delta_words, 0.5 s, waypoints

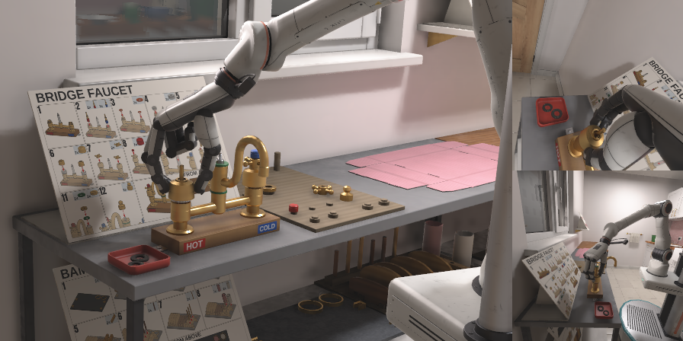R -118 437 1516, -1 100 -1, -100 -1 7, 40, tips 21 34 177, 34 96 178, 9 94 177, -15 61 80, -31 59 73. Base. Camera 559, 1 26 97, 100 -4 0

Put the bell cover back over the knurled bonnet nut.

R down 2 close 15t501509498i499494499m500497499r500501500l501500501 B500500500
